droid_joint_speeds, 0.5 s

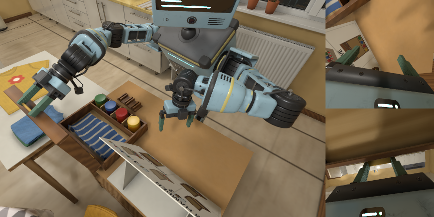R joints 141 4 -95 44 -123 46 -130, 838 -52 344, 93 10 -35, -11 99 -2, 60. L joints 148 52 -98 120 100 -90 128, 468 226 162, 17 1 -99, -86 49 -14, 110. Torso joints 315. Base. Camera 820 491 757, -48 -46 -75, -70 71 2

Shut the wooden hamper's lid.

[0.22, 0.48, 0.03, 1.11, 0.09, 0.59, 0.40, 0.51, 0.00, 0.00, 0.00, -0.01, 0.00, 0.00, -0.01, 0.00, 0.000, 0.000, 0.000, 0.000]
